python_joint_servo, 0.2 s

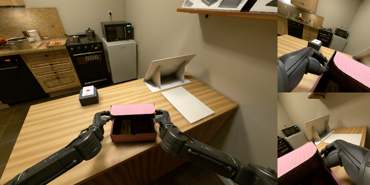R joints 27 41 -54 132 -13 -79 135, 501 -108 989, 65 55 -52, 65 -76 2, 7, tips 17 33 104, 21 56 108, 5 50 108, -9 36 47, -18 35 43. L joints 26 43 -52 132 -10 -74 133, 506 111 993, 62 -59 -51, -70 -72 -2, 6, tips 15 -33 104, 22 -53 107, 8 -51 108, -8 -36 47, -18 -35 42. Torso joints 755. Base. Head -4 39. Camera 135 -5 1437, 78 -5 -63, -7 -100 0
right.servo_j([0.471, 0.720, -0.949, 2.298, -0.232, -1.384, 2.364])
right.gripper.move(0.007)
right.move_thumb(0.017, 0.033, 0.104)
right.move_index(0.021, 0.056, 0.108)
right.move_middle(0.005, 0.050, 0.108)
right.move_ring(-0.009, 0.036, 0.047)
right.move_little(-0.018, 0.035, 0.043)
left.servo_j([0.457, 0.751, -0.904, 2.295, -0.179, -1.296, 2.326])
left.gripper.move(0.006)
left.move_thumb(0.015, -0.033, 0.104)
left.move_index(0.022, -0.053, 0.107)
left.move_middle(0.008, -0.051, 0.108)
left.move_ring(-0.008, -0.036, 0.047)
left.move_little(-0.018, -0.035, 0.042)
torso.move(0.755)
base.move(0.000, 0.000, 0.000)
head.move(-0.067, 0.680)

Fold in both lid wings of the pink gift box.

right.servo_j([0.428, 0.730, -0.976, 2.291, -0.251, -1.328, 2.381])
right.gripper.move(0.000)
right.move_thumb(0.016, 0.053, 0.095)
right.move_index(0.017, 0.035, 0.101)
right.move_middle(0.004, 0.032, 0.099)
right.move_ring(-0.009, 0.035, 0.047)
right.move_little(-0.018, 0.035, 0.042)
left.servo_j([0.431, 0.766, -0.945, 2.284, -0.191, -1.246, 2.346])
left.gripper.move(0.000)
left.move_thumb(0.016, -0.055, 0.095)
left.move_index(0.018, -0.035, 0.101)
left.move_middle(0.004, -0.032, 0.099)
left.move_ring(-0.008, -0.036, 0.046)
torso.move(0.754)
